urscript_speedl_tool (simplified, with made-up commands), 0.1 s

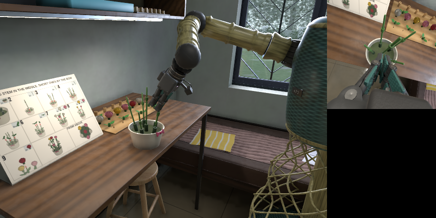R -20 301 884, -46 84 29, 48 -4 88, 4. Camera 493, 1 34 94, 100 -2 0

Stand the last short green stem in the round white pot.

speedl(in_tool([-0.006, 0.000, 0.023, 0.00, 0.00, 0.00]), a=5)
rq_move(255)
